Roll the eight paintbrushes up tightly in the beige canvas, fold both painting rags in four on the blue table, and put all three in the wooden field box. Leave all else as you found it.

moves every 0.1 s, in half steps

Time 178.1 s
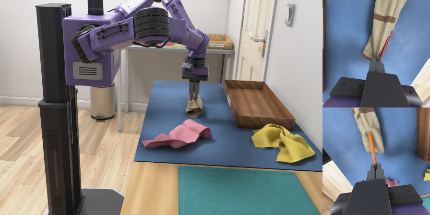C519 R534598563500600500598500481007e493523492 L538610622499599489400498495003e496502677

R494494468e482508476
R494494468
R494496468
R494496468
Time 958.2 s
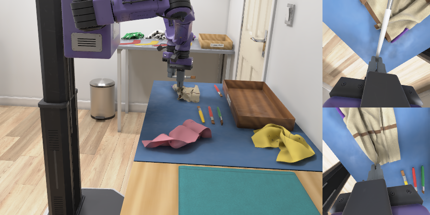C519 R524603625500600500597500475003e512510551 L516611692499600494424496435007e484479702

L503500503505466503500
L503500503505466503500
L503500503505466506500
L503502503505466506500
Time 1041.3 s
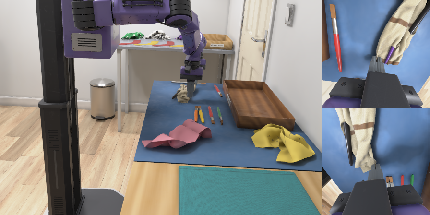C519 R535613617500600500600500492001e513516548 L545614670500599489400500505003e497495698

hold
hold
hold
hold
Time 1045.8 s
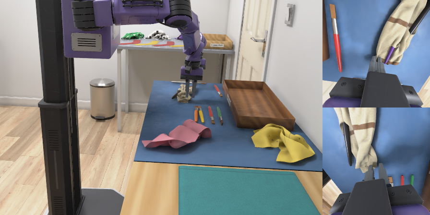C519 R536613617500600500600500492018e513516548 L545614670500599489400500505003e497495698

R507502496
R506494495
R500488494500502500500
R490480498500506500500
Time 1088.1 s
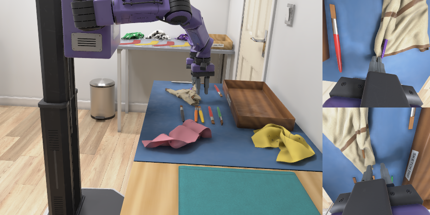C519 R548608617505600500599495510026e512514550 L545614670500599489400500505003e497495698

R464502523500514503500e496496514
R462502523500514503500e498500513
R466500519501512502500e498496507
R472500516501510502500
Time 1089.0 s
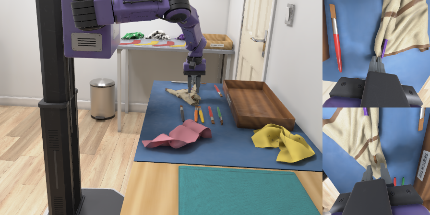C519 R539609622504600500600496499026e512512553 L545614670500599489400500505003e497495698

hold
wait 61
R496500495500500500496
R491502492500500500493
R488506486500500500493
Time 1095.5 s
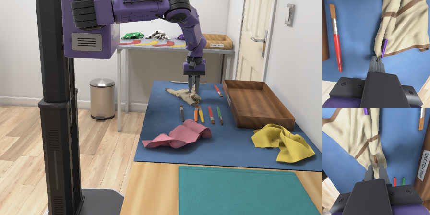C519 R539609621504600500600496499019e512512552 L545614670500599489400500505003e497495698

R484510485500500500493
R487514485500500500495
R488520486500500500496
R494524490
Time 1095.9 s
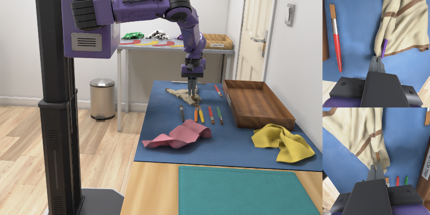C519 R537611619504600500600496499005e512512551 L545614670500599489400500505003e497495698

R495528494
R497524497
R499518498500500500504
R504510499
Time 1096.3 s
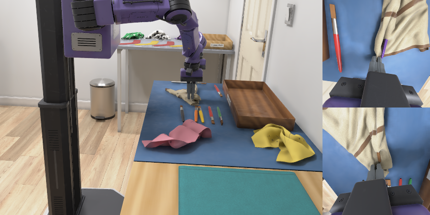C519 R536615618504600500600496499009e512514551 L545614670500599489400500505003e497495698

R508506501500500500505
R513502499
R516502500500500500504
R516502500
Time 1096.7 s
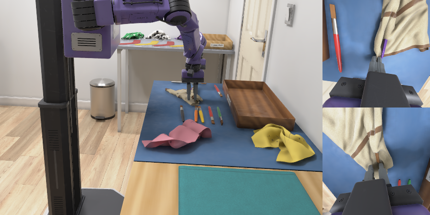C519 R538616618504600500600496499018e512515552 L545614670500599489400500505003e497495698

R514500501
R509500508
R505500514
R501500523
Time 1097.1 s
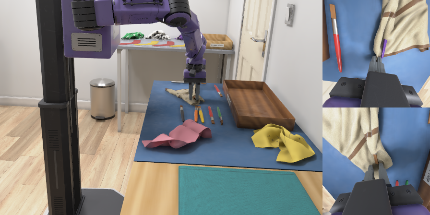C519 R540616618503600500600497499018e512516553 L545614670500599489400500505003e497495698

R500500527
R500500527e496514520
R500500524e496514514
R500500516
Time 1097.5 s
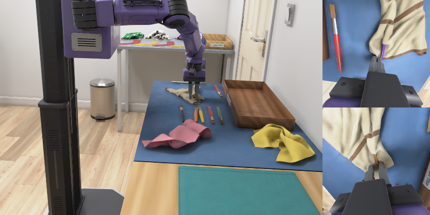C519 R540616623503600500600497499018e511518556 L545614670500599489400500505003e497495698

hold
hold
hold
hold
R500492500
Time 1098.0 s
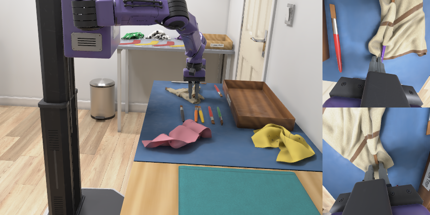C519 R540616624504600500600496499018e511519557 L545614670500599489400500505003e497495698

R500486500
R500478503
R499474508
R500476516
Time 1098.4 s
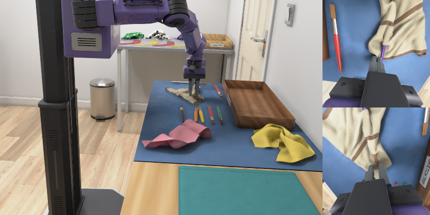C519 R540613625504600500600496499018e511517557 L545614670500599489400500505003e497495698

R501484523
R501494523
R501500520
R499502514
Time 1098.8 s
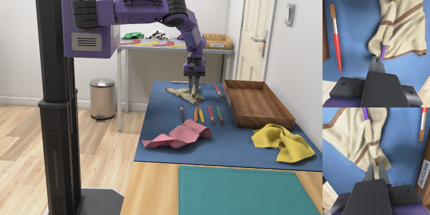C519 R540611628504600500600496499018e510517560 L545614670500599489400500505003e497495698

R500502506
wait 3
R500500500
hold
R500504500
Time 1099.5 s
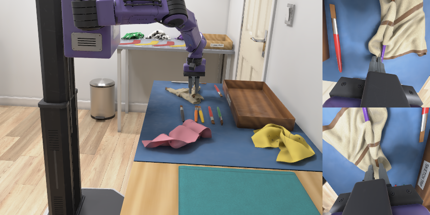C519 R540612629504600500600496499018e510517560 L545614670500599489400500505003e497495698

R502510499
R502516499
R503518497
R500518497
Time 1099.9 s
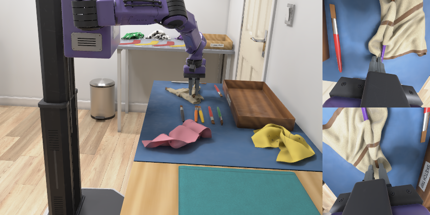C519 R540614629504600500600496499018e510519561 L545614670500599489400500505003e497495698

R500516497500500500493
R502510499
R504504499500500500496
hold
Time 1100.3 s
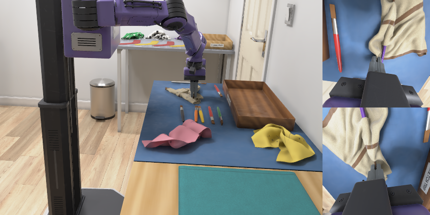C519 R541616629504600500600496499004e510520561 L545614670500599489400500505003e497495698

R504500499500500500497
hold
hold
hold
R500500497
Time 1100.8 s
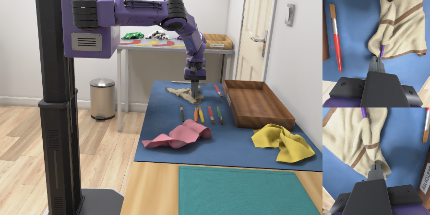C519 R541616628503600500600497499003e510520561 L545614670500599489400500505003e497495698

R499498493500500500504
R500496484
R499496480
R500496476e507492478
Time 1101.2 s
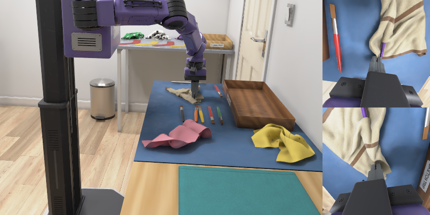C519 R541616627504600500600496499003e510519560 L545614670500599489400500505003e497495698

R499496474e508494472
R499494474
R499494474
R497494476
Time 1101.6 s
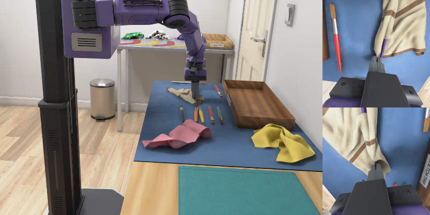C519 R541615622504600500600496499003e511518555 L545614670500599489400500505003e497495698

R500494476
R499496480
R500498484
R499498490
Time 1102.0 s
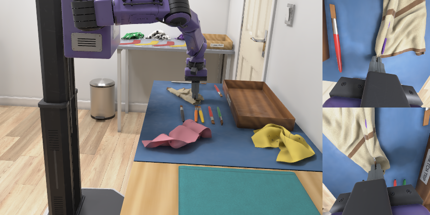C519 R541614619503600500600497499003e512516552 L545614670500599489400500505003e497495698

hold
hold
hold
R500500494
R501500492
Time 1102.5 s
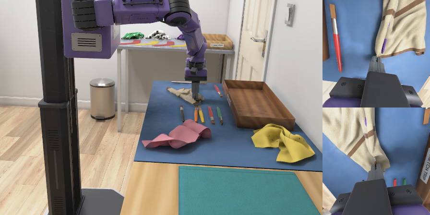C519 R541614618503600500600497499003e512515552 L545614670500599489400500505003e497495698

R500500482
R500498476
R499498472
R498498470
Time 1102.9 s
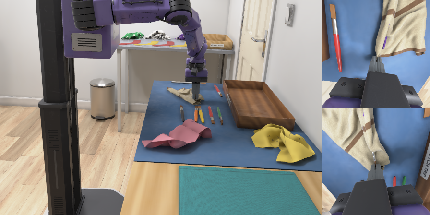C519 R541614614504600500600496499003e513514549 L545614670500599489400500505003e497495698

R499498469
R499498469
R499500469
R501500467e502498469
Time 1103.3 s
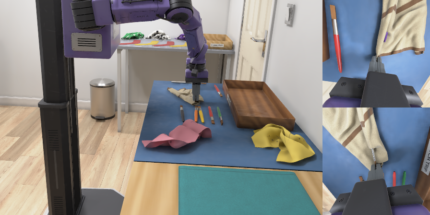C519 R541614610504600500600496499003e513512545 L545614669500599489400500505003e497495698

R500500466e502498469
R499498469
R499498474
R500498482
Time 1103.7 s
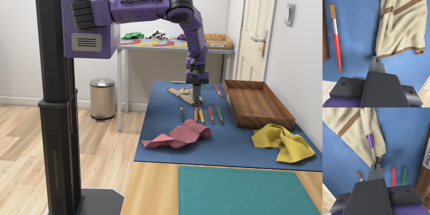C519 R541614604504600500600496499003e513511540 L545614669500599489400500505003e497495698

hold
hold
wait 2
R500500497
R499500493
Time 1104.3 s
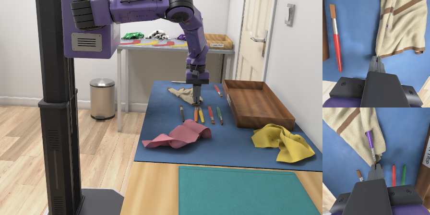C519 R541613603503600500600497499003e513511539 L545614670500599489400500505003e497495698

R500500484
R500500479
R499500472
R498500467
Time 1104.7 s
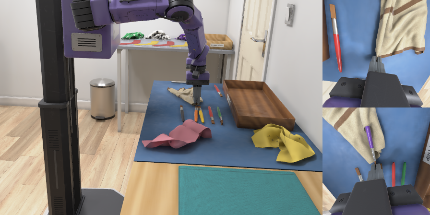C519 R541613601504600500600496499003e513510537 L545614670500599489400500505003e497495698

R498498464
R498498464
R500498463
R498500464
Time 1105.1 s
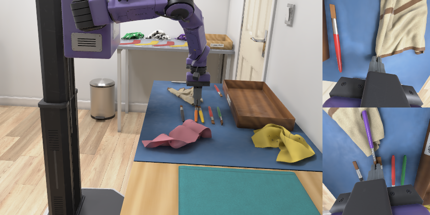C519 R541613594504600500600496499003e513508532 L545614670500599489400500505003e497495698

R500500463e497498469
R498500464e495496467
R500498463e495498467
R500498463
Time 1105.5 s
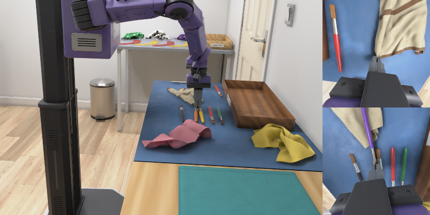C519 R541613588504600500600496499003e512507527 L545614670500599489400500505003e497495698

R500500463
R500500463
R498500464
R498498464
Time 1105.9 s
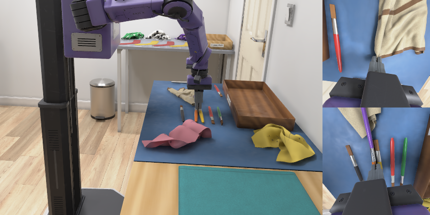C519 R541613583504600500600496499003e511506522 L545614670500599489400500505003e497495698

R498500467
R499500472
R500500479
R501498486
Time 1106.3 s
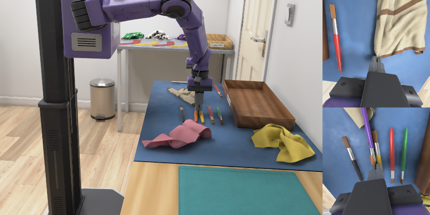C519 R541613577503600500600497499003e510505518 L545614670500599489400500505003e497495698

R501498492
hold
R499500498
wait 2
R497500497503500500500
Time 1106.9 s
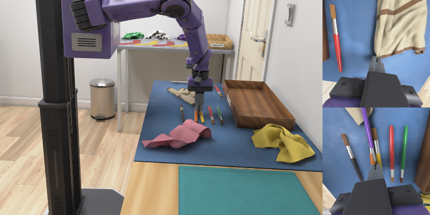C519 R541613576503600500600497499003e510505518 L545614670500599489400500505003e497495698

R493498492506500500500
R486496483508498501500
R479494476513496502500e481506445
R471494470515496502500
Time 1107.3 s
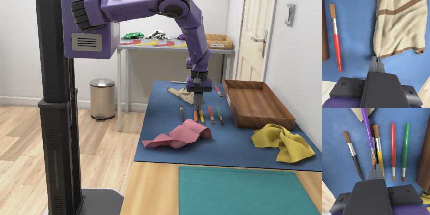C519 R539613574503600504600497500003e508505513 L545614670500599489400500505003e497495698

R467494468517496504500
R462496469514498504500
R457498471
R454500474504502502500
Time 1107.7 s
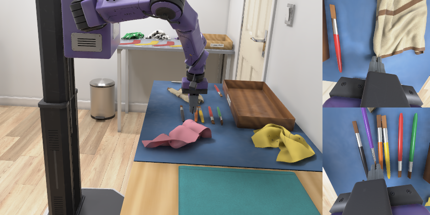C519 R533612568501599512600499501003e504505502 L545614669500599489400500505003e497495698

R451500477
R449502478498504501500
R450502480498504501500e483492478
R448504479498504501500e483496478
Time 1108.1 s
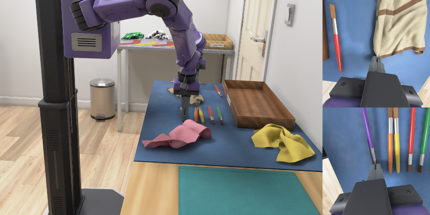C519 R525612564501599512600499499003e500503498 L545614670500599489400500505003e497495698

R450504480498504501500e483498478
R454508474498506501500e482498476
R461512470496506501500e484500479
R474522473496504501500
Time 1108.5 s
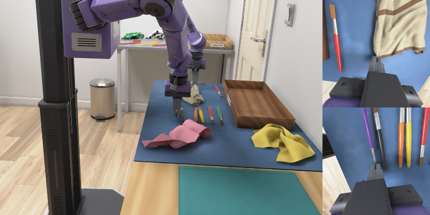C519 R517613560501599511600500496003e497503494 L545614670500599489400500505003e497495698

R487530479493502501500
R494530487
R499524493496500501510
R499514496497500500507
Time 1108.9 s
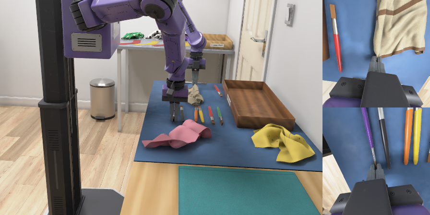C519 R515618557500600508600500495013e498505494 L545614670500599489400500505003e497495698

R500508497500500500507
hold
R500500500500500500500
hold
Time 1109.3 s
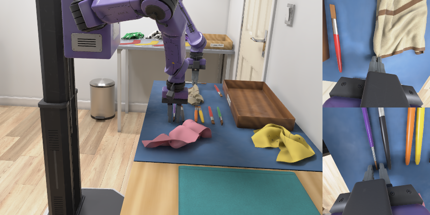C519 R515619557500600508600500495020e498505494 L545614669500599489400500505003e497495698

hold
R500494500
R503488500500498500500
R505478503499494498500
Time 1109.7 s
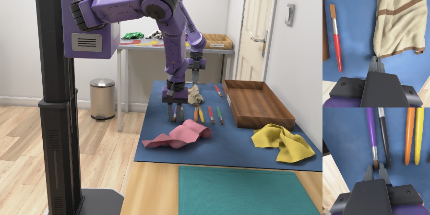C519 R515618557500600508600500496020e498505495 L545614670500599489400500505003e497495698

R511470509497490497500
R521466521497486497500
R532466531497486497500
R541468538496486498500e518488530
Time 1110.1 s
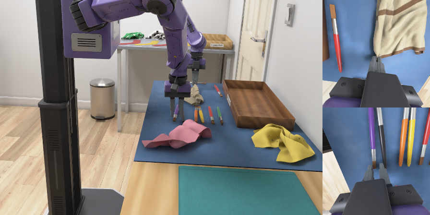C519 R518613560502600507600498503020e499501497 L545614670500599489400500505003e497495698

R545472543496486498500
R548478546496488498500
R549484547497488497500
R549486550499490498500
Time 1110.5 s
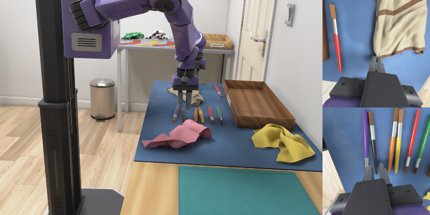C519 R526609567502600504599497510020e503500504 L545614670500599489400500505003e497495698

R549488550499490498503
R547492551499490498500
R549492553500490497500
R549494553500490497500e521516545
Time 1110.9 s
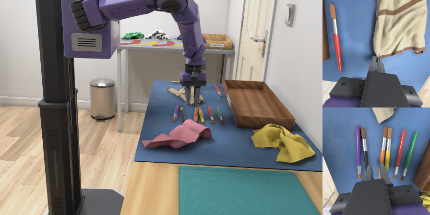C519 R533607575503600503599497515023e507501512 L545614670500599489400500505003e497495698

R549496553497490497500e520520544
R547498551497490497500
R546500553497490497500
R546500553499490498500
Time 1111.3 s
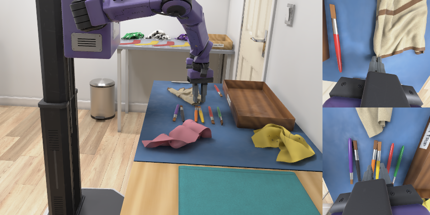C519 R543607585504600502597496522023e511505521 L545614670500599489400500505003e497495698

R547502554497490497500
R546504553497490497500
R544506554499490496500
R542508554499488496500
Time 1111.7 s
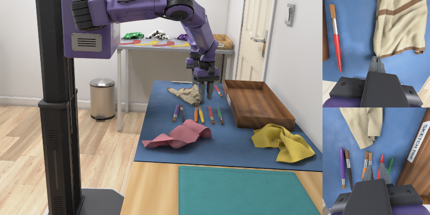C519 R550607594505600501596495528023e513509530 L545614670500599489400500505003e497495698

R539508554499488496500
R531510547497486497500
R525510541497488497500
R515510529497490497500e501526528
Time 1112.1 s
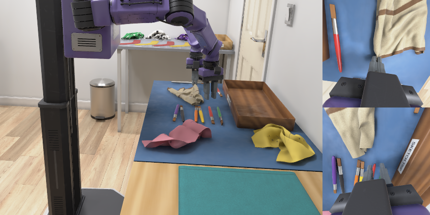C519 R556609603506600500593494535023e514514540 L545614670500599489400500505003e497495698

R509508519e499518514
R502506509500496497500
hold
R500500500
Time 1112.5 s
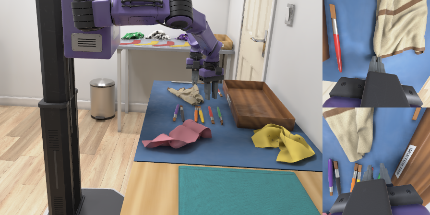C519 R557610605507600500592493538023e514517542 L545614670500599489400500505003e497495698

hold
hold
R498496501500504503506
R494494502500510503515
R487490509501518504500
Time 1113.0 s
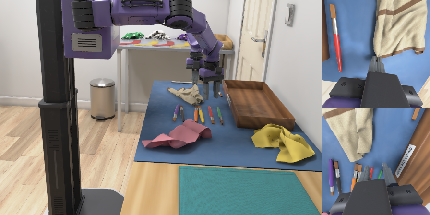C519 R557610605507600500593494536038e514516542 L545614670500599489400500505003e497495698

R478490514501524504509
R470490518501528504500
R466492519502530506508
R465494520501530507500
